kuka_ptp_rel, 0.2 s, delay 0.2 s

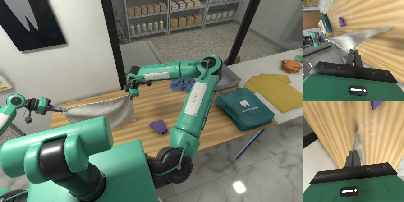R joints 121 44 -125 109 -76 57 -33, 592 -195 267, 18 18 -97, -98 1 -18, 3. L joints 63 55 -53 101 116 -73 -160, 587 195 301, 1 -77 -64, 34 60 -73, 5. Torso joints 674. Base. Camera -105 -128 990, 64 -19 -74, -30 -95 -2

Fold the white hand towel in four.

R: PTP_REL {A1 -1.39, A2 1.33, A3 1.11, A4 3.86, A5 -5.22, A6 1.23, A7 5.07}
R: GRIP(3.6)
L: PTP_REL {A1 -2.10, A2 2.13, A3 0.07, A4 3.40, A5 -0.18, A6 2.01, A7 0.21}
L: GRIP(6.8)
SET_torso({t1 -1.0})
